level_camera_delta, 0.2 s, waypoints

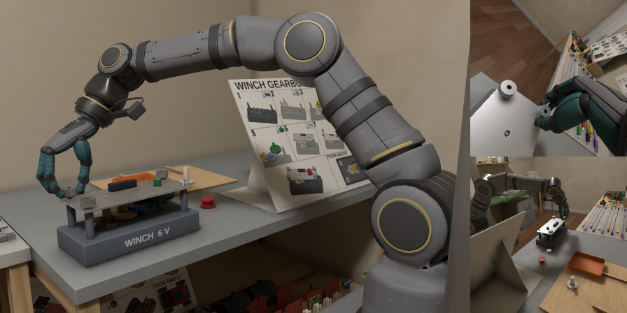R -266 187 654, 0 100 1, -83 1 -55, 18, tips 12 23 105, 20 54 105, 5 54 105. Base. Camera 290, 0 20 98, 100 1 0

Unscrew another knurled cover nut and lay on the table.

R501500499500572500503t500499499i500503500m500502500
